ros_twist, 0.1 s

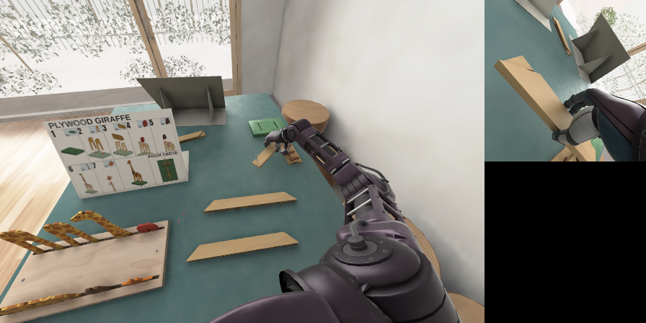R 554 -384 872, 12 -24 -96, 90 43 1, 36, tips 13 22 106, 21 71 107, 2 71 107, -8 34 56, -18 32 50. Base. Head -24 48. Camera 123 -35 1382, 61 -27 -75, -41 -91 0

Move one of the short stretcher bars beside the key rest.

twist: {linear: {x: -0.058, y: -0.004, z: -0.020}, angular: {x: 0.02, y: 0.03, z: 0.74}}
gripper: {position: 0.021}
thumb: {thumb_x: 0.000, thumb_y: 0.000, thumb_z: 0.000}
index: {index_x: 0.000, index_y: 0.000, index_z: 0.000}
middle: {middle_x: 0.000, middle_y: 0.000, middle_z: 0.000}
ring: {ring_x: 0.000, ring_y: 0.000, ring_z: 0.000}
little: {little_x: 0.000, little_y: 0.000, little_z: 0.000}
cmd_vel: {linear: {x: 0.000, y: 0.000}, angular: {z: 0.00}}
head: {pan: 0.00, tilt: 0.00}
